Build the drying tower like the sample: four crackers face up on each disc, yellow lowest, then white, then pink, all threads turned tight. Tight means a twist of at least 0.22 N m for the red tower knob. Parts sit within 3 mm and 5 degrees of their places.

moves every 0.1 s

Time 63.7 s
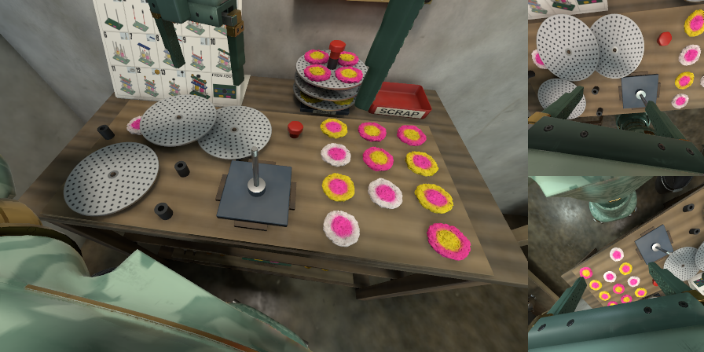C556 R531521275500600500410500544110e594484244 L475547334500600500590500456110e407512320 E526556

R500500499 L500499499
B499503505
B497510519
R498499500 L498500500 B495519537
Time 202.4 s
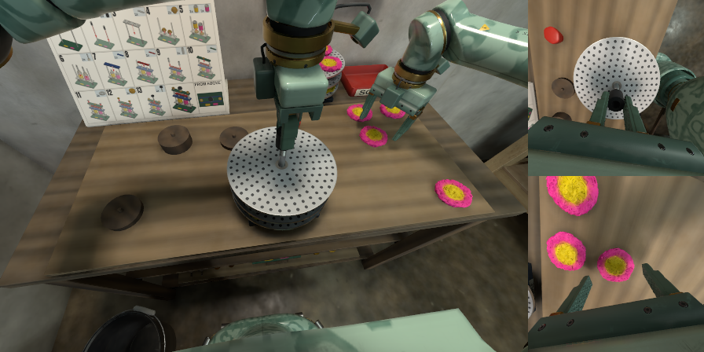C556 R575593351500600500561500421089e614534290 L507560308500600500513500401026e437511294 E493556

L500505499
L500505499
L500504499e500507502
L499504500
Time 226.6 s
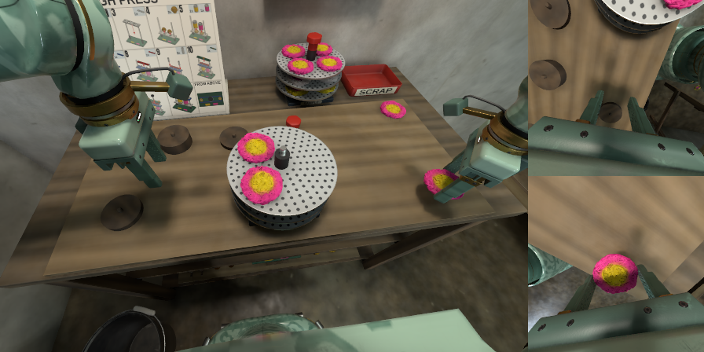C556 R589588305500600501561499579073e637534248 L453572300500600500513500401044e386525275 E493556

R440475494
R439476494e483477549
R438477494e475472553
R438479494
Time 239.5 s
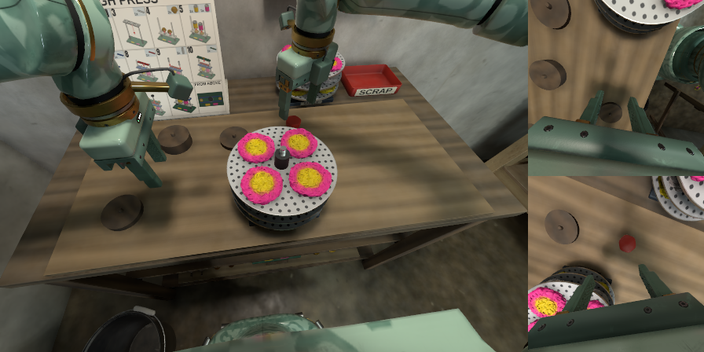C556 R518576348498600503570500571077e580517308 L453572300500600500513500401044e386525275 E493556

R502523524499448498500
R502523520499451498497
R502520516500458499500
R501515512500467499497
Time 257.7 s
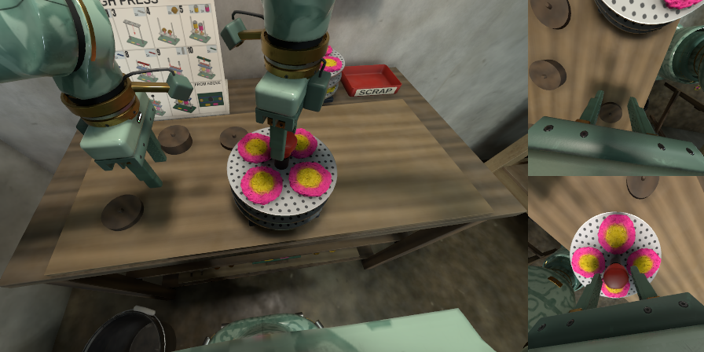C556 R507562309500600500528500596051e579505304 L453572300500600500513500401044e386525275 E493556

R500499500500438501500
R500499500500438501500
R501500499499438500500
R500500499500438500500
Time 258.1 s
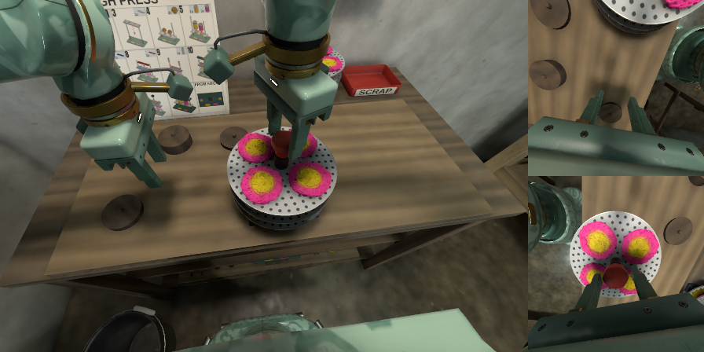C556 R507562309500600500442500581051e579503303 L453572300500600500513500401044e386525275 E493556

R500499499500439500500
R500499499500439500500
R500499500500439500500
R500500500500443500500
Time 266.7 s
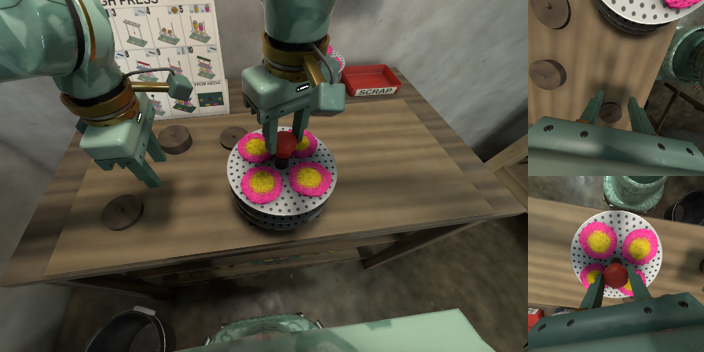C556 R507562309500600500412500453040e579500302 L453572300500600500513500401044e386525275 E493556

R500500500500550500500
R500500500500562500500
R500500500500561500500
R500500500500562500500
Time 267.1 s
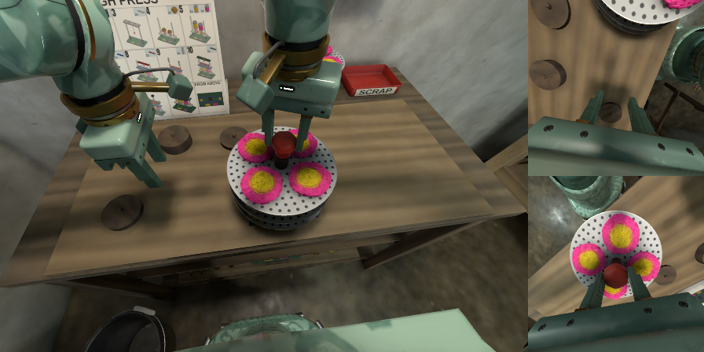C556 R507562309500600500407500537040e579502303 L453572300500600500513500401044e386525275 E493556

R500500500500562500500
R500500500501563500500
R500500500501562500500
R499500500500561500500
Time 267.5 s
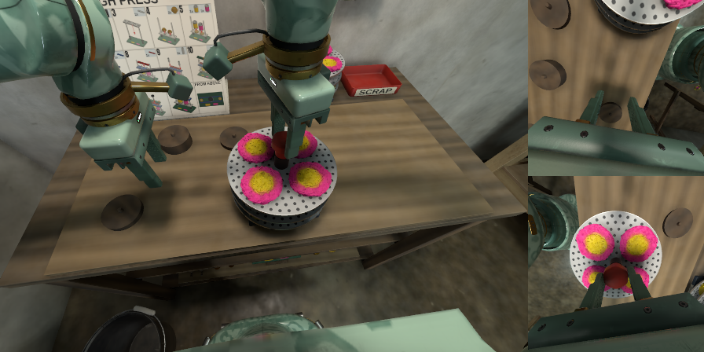C556 R507562309500600500472500596040e579504304 L453572300500600500513500401044e386525275 E493556

R499500500500561500500
R499500500501563500500
R499500500501563499500
R499500500500562500500e499502501
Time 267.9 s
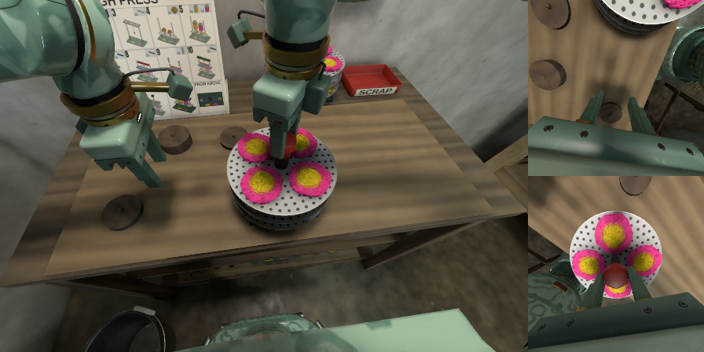C556 R507562308500600499557500582040e579506305 L453572300500600500513500401044e386525275 E493556

R499500500501562500500
R499500500501562500500
R500500501501562499500
R500500501501563499500
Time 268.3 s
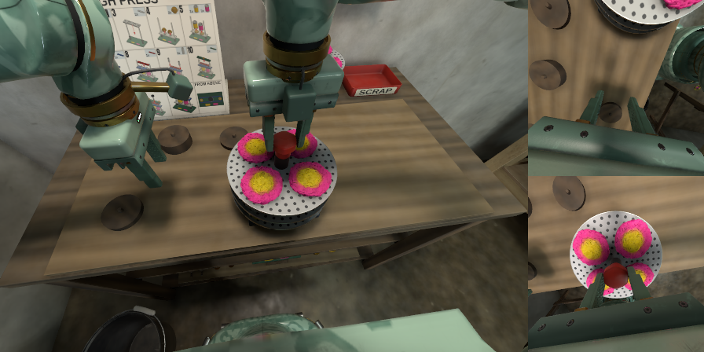C556 R507562308499600499600501506040e580508305 L453572300500600500513500401044e386525275 E493556

R500500501501562499500
R500500501501561499500
R500500501500562499500
R500500501500563499500
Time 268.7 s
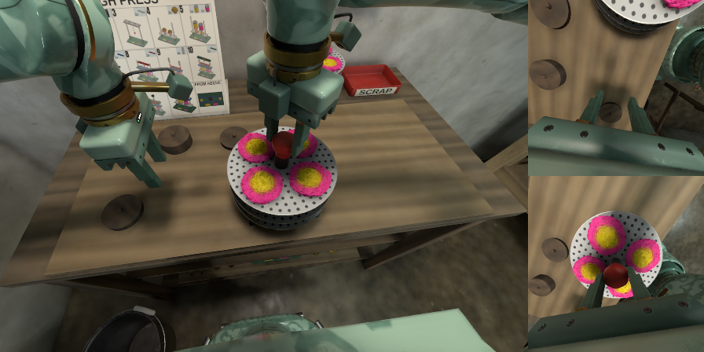C556 R507562309499600500568501427040e580512307 L453572300500600500513500401044e386525275 E493556

R500500500500562499500
R500500500500558499500
R500500500500551499500
R500500500499542499500
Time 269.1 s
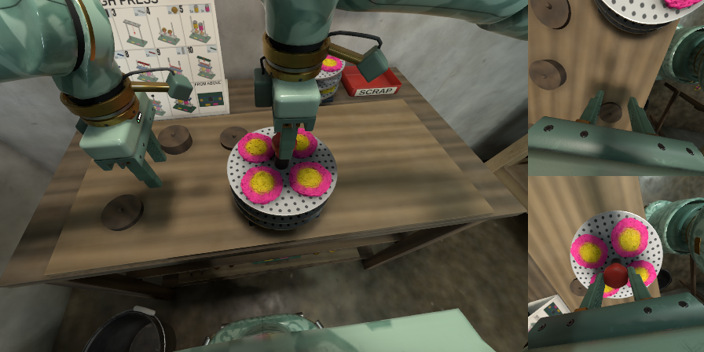C556 R507562308500600501496501400040e579515308 L453572300500600500513500401044e386525275 E493556

R500499500499533500511
R500499500500519500500
hold
hold
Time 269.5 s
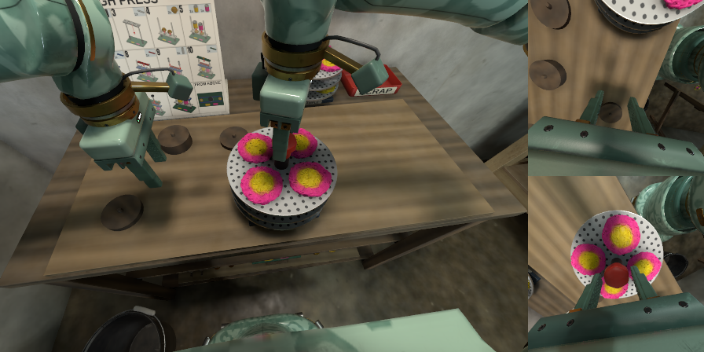C556 R507562309500600501473501404051e579516308 L453572300500600500513500401044e386525275 E493556

R500500499499496500500
R500500499499475500500
R500500499500452500500
R500499499500441500500
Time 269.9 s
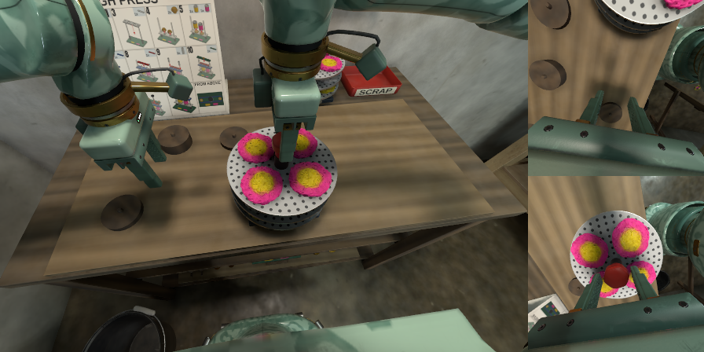C556 R507562309500600500507500400051e579515307 L453572300500600500513500401044e386525275 E493556

R501499499500439500500
R501500500500438500500
R500500500500438501500
R500499499500439500500
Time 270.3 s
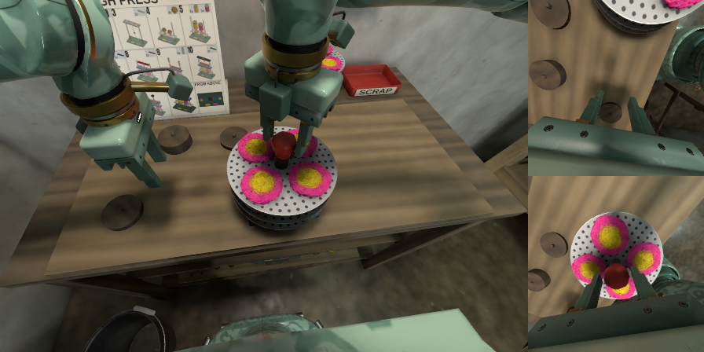C556 R507562309500600500587500452051e579511306 L453572300500600500513500401044e386525275 E493556

R500499499500438500500
R500499499500438500500
R500499500499438500500
R500499500500439500500
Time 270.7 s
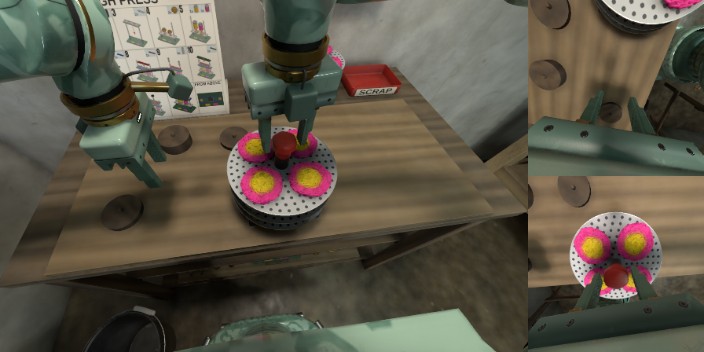C556 R507562309500600500593500538051e579507305 L453572300500600500513500401044e386525275 E493556

R500500499500439500500
R500500499500444501500
R500499499499449501500
R501499500500458500500
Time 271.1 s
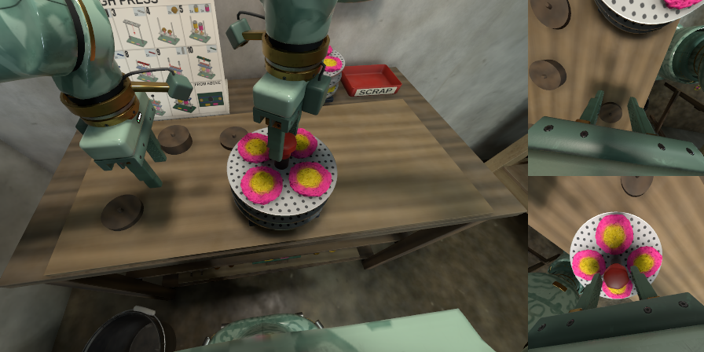C556 R507562309500600500539500592051e579505304 L453572300500600500513500401044e386525275 E493556

R501500500500468500484
R500500499500482500500
R500499499500493500500
R500499500
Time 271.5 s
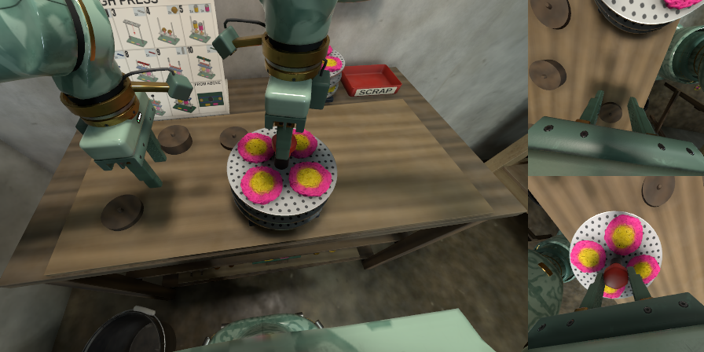C556 R507562308500600500517500599040e579504304 L453572300500600500513500401044e386525275 E493556

hold
R500499500500500500493
hold
R500499500500500500504
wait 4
R500499500501523500500
R500499500501546500500
R500499500501552500500
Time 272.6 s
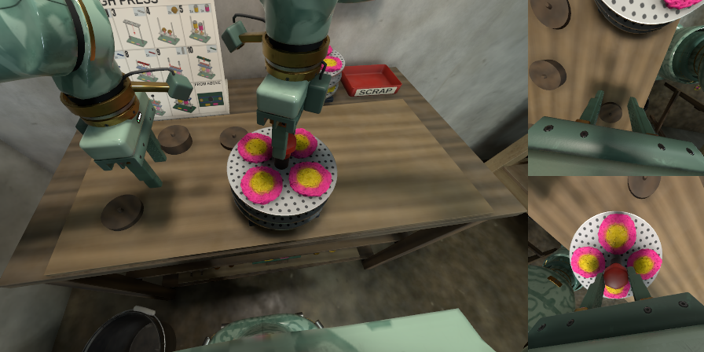C556 R507562308500600500547500589040e579505304 L453572300500600500513500401044e386525275 E493556

R500499500501547500500
R500499500501539500500
R500499500501532499500
R500499500501529499500
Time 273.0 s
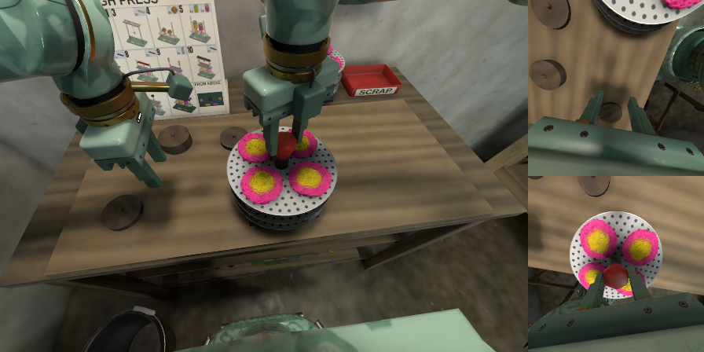C556 R507562308500600500585501553040e580507305 L453572300500600500513500401044e386525275 E493556

R500499500501529499500
R500499500501529499500
R500499500501530499500
R500499500500530499500
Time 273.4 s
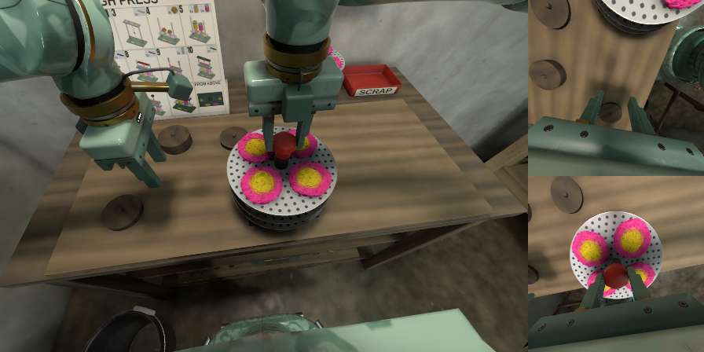C556 R507563308499600500599501513040e580509306 L453572300500600500513500401044e386525275 E493556

R500499500500530499500
R500499500500529499500
R500499500500529499500
R500499500500529499500
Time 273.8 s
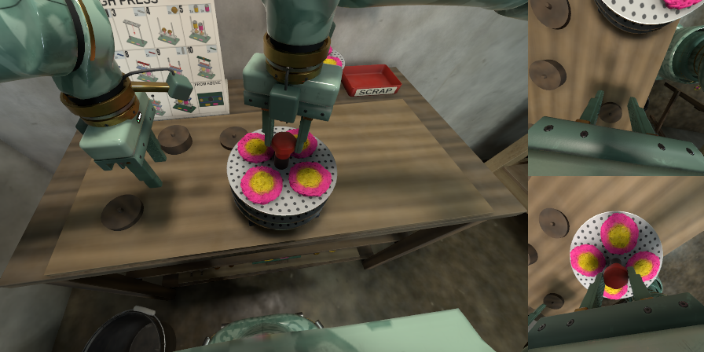C556 R507563308499600500594501465040e580511306 L453572300500600500513500401044e386525275 E493556

R500499500500530499500
R500499500500530499500
R500499500500530499500
R500499500500530499500
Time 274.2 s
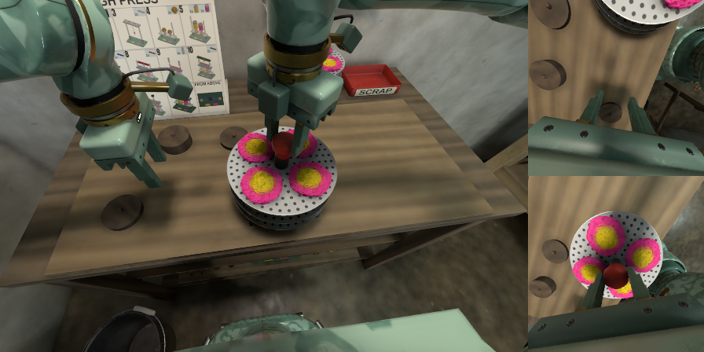C556 R507563308499600500570501429040e580512307 L453572300500600500513500401044e386525275 E493556

R500499500500529499500
R500499500500529499500
R500499500500528499500
R500499500500518499500
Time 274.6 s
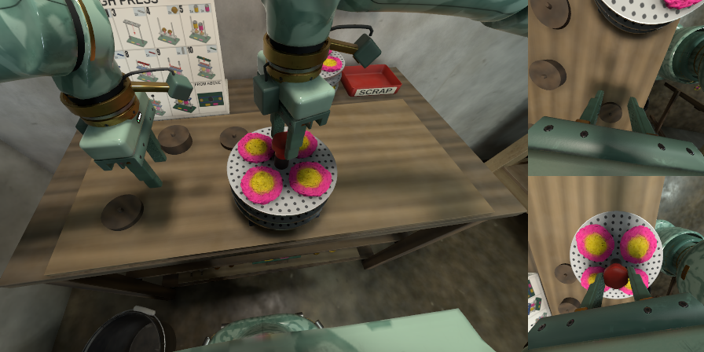C556 R507563308499600501535501406040e580514307 L453572300500600500513500401044e386525275 E493556

hold
hold
hold
R500499500499500500511
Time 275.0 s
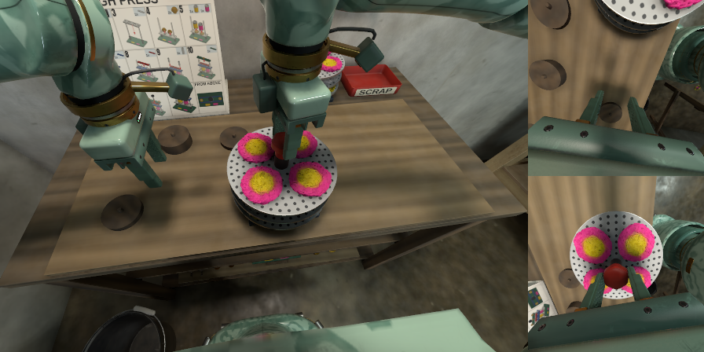C556 R507563308500600501530501404040e579514307 L453572300500600500513500401044e386525275 E493556

hold
hold
hold
R500499499500488499500
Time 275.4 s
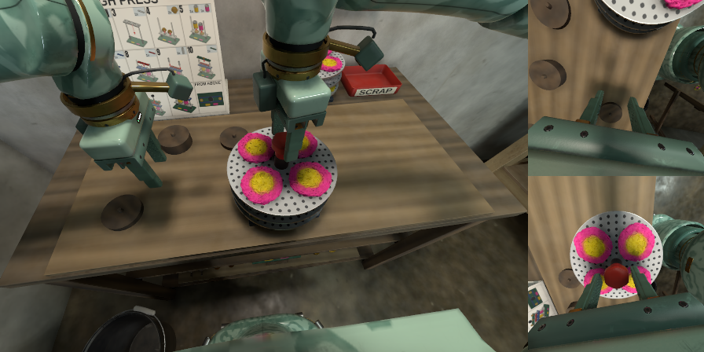C556 R507562309500600500531500405051e579514307 L453572300500600500513500401044e386525275 E493556

R500500499500467500500
R500500499500451500500
R500499500500445500500
R500499499500446500500
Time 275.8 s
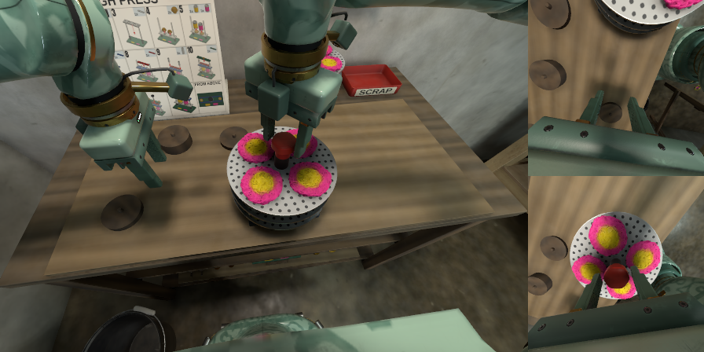C556 R507562309500600500584500446051e579511307 L453572300500600500513500401044e386525275 E493556

R500500499500451501500
R501500499500458501500
R501499500500466500500
R500499500500478500484
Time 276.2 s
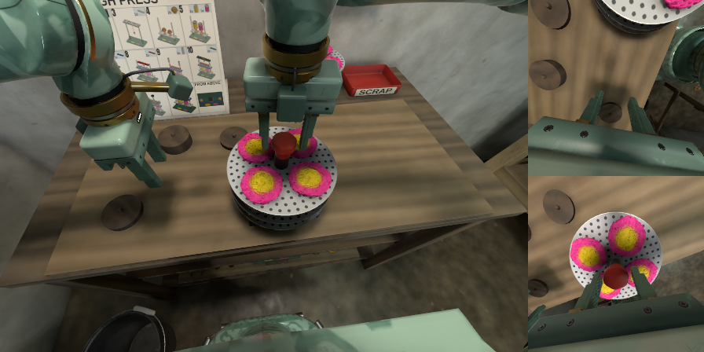C556 R507563309500600500600500499051e579509306 L453572300500600500513500401044e386525275 E493556

R499499499500489500500
hold
hold
hold
R500499499500501500493
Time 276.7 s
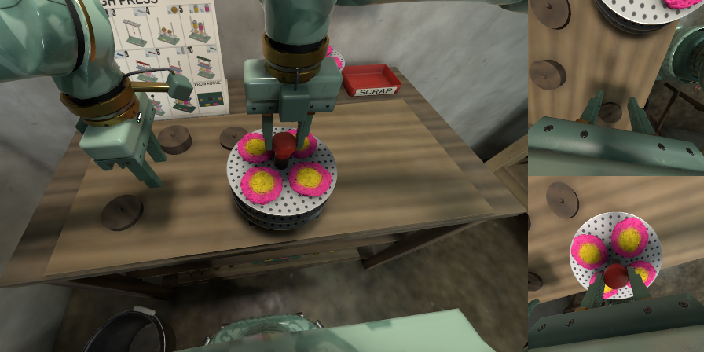C556 R507563309500600500600500504040e579509306 L453572300500600500513500401044e386525275 E493556

hold
R500499499500500500504
hold
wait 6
R500499498500511500500
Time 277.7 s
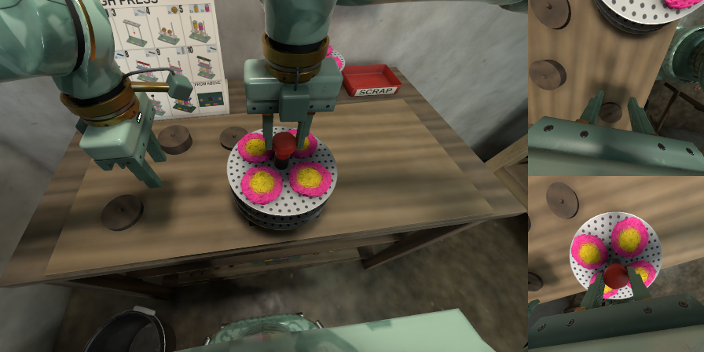C556 R507563309500600500600500503040e579509306 L453572300500600500513500401044e386525275 E493556

R500499498500522500500
R500499498500527500500
R500499498500526500500
R500499499500527500500
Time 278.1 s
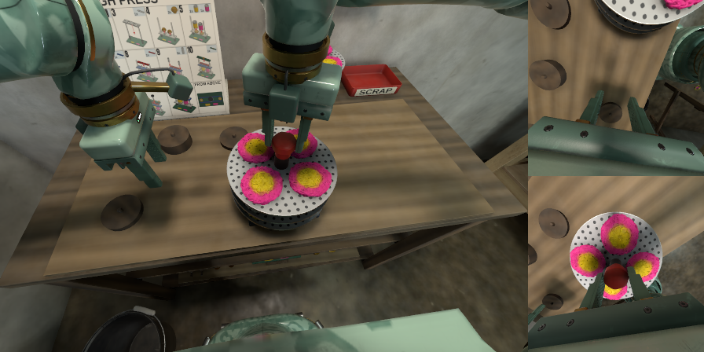C556 R507563308500600500594500467040e579510306 L453572300500600500513500401044e386525275 E493556

R500499499500527500500
R500499499500527500500
R500499499500527500500
R499499499500527500500
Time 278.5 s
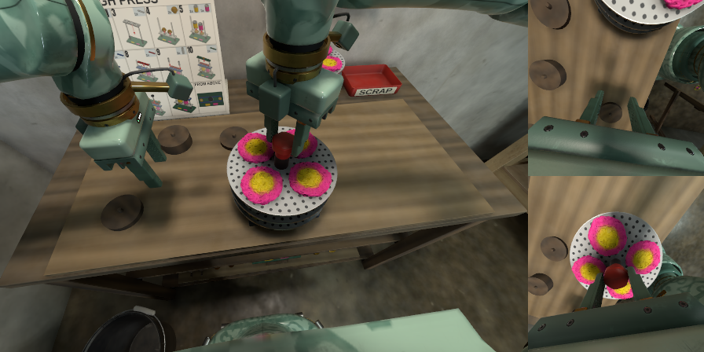C556 R508563308500600500574500433040e580512306 L453572300500600500513500401044e386525275 E493556

R499499499500527500500
R499499499500526500500
R499499499500525500500
R499499499500519500500
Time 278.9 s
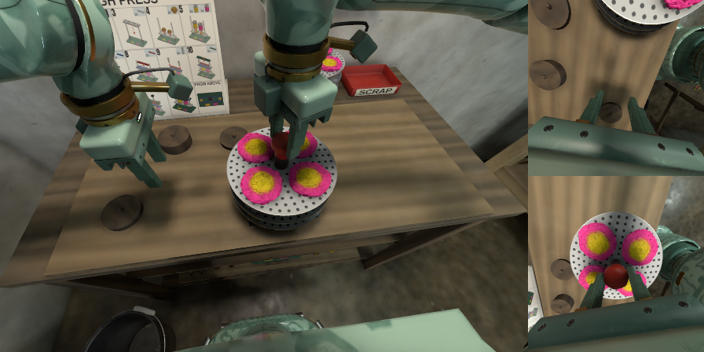C556 R507563308500600500549500413040e579513307 L453572300500600500513500401044e386525275 E493556

R499499499500513500500
R500499499500494500500
hold
hold
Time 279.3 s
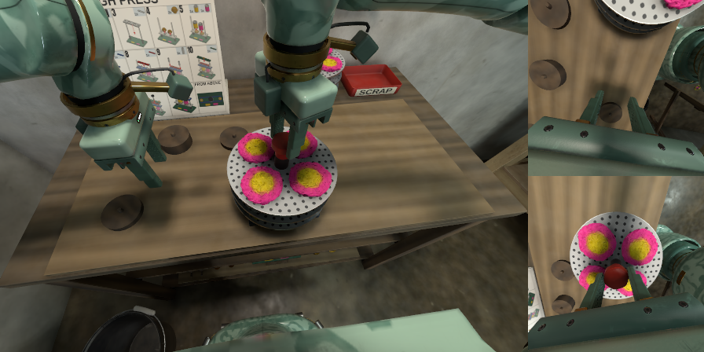C556 R508563308500600500548500412040e580514307 L453572300500600500513500401044e386525275 E493556

hold
hold
R500499499500505500500
R500499499500509500500
R500499499500508500500
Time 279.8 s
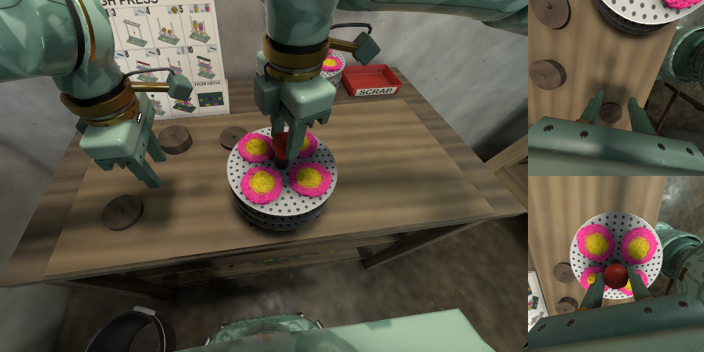C556 R508563308500600500543500410040e579514307 L453572300500600500513500401044e386525275 E493556

hold
hold
R500499499500502500516
hold
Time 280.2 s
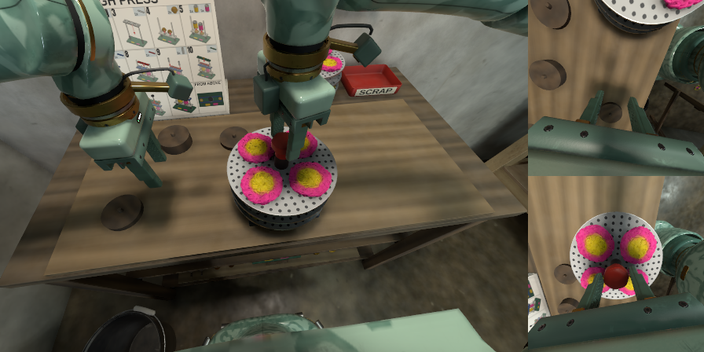C556 R508563308500600500540500408056e579514307 L453572300500600500513500401044e386525275 E493556

R500499499500501500500
R500500500
R500498500
R500489499
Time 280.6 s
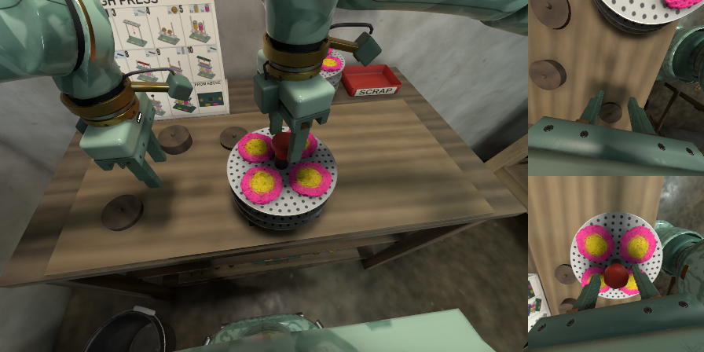C556 R508562308500600500539500408056e579514307 L453572300500600500513500401044e386525275 E493556

R502479499
R514476501
R528478504
R542482506
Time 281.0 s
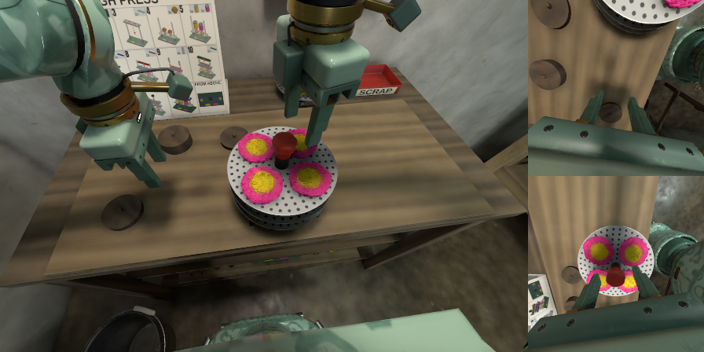C556 R515553310500600500539500408056e585509304 L453572300500600500513500401044e386525275 E493556

R550485506
R553487506
R552489506
R547492506
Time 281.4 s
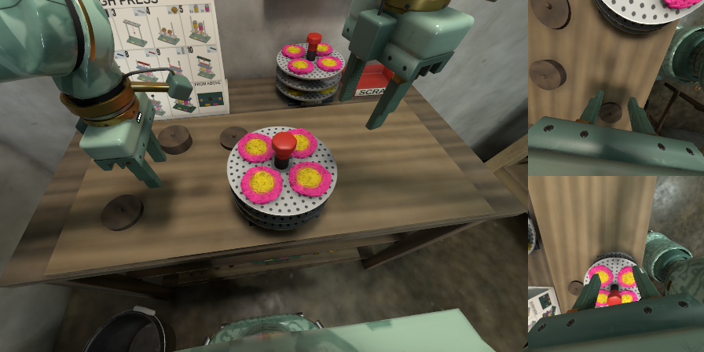C556 R537548312499600500539500408056e603508294 L453572300500600500513500401044e386525275 E493556

R537495504
R521497502
hold
R501500500
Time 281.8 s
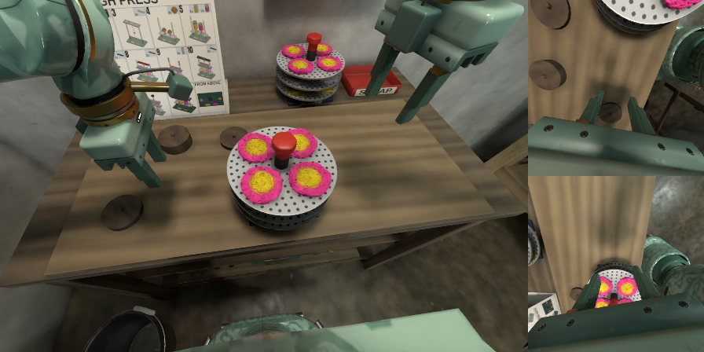C556 R544547313500600500539500408056e610508288 L453572300500600500513500401044e386525275 E493556

hold
hold
R500499499
hold
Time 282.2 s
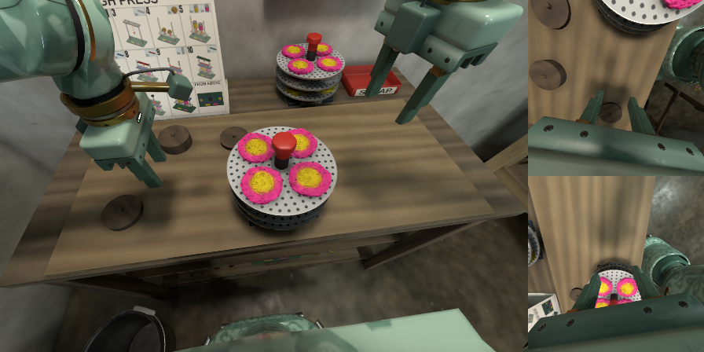C556 R544547313500600500539500408056e610508288 L453572300500600500513500401044e386525275 E493556

hold
hold
hold
hold
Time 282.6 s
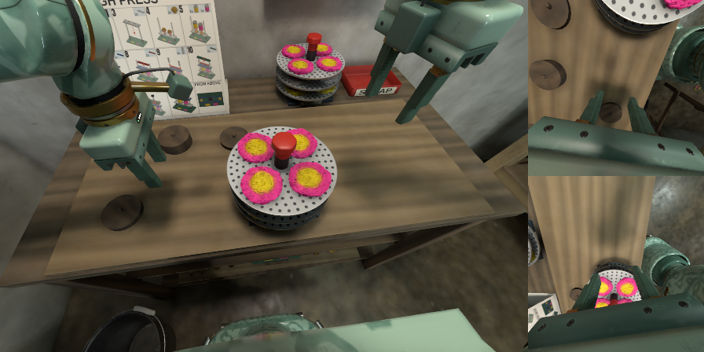C556 R544547313500600500539500408056e610508288 L453572300500600500513500401044e386525275 E493556

done
